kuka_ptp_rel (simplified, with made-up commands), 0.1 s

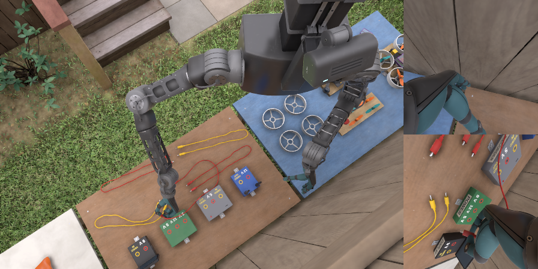R joints 9 65 -46 90 5 -23 -41, 522 -508 123, 69 -62 -37, 30 71 -63, 0, tips 18 35 106, 19 56 108, 6 45 63, -10 43 56. L joints -9 23 -33 124 -4 -82 116, 396 106 174, 25 -58 -78, -44 -78 44, 96, tips 15 12 123, 21 -106 124, 4 -106 125, -13 -107 122. Torso joints 546. Base. Camera 545 -295 1530, -28 -1 -96, 2 100 -2

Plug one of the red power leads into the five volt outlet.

R: PTP_REL {A1 -3.69, A2 -2.94, A3 5.98, A4 -1.93, A5 -3.80, A6 5.04, A7 4.59}
R: SET_thumb({thumb_x 0.0, thumb_y 1.5, thumb_z -1.0})
R: SET_index({index_x 0.1, index_y -1.0, index_z -1.1})
